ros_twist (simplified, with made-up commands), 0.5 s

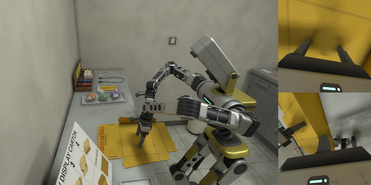R 394 -202 50, 22 48 -85, -12 -85 -51, 0. L 472 -30 17, 22 -1 -98, -4 -100 0, 89. Base. Camera 667 815 733, -19 -88 -44, -98 18 5

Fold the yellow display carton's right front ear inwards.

right_twist: {linear: {x: -0.079, y: -0.044, z: -0.015}, angular: {x: -0.39, y: 0.05, z: 0.24}}
right_gripper: {position: 0.000}
left_twist: {linear: {x: 0.000, y: 0.000, z: 0.000}, angular: {x: 0.00, y: 0.00, z: 0.00}}
left_gripper: {position: 0.089}
cmd_vel: {linear: {x: 0.000, y: 0.000}, angular: {z: 0.000}}
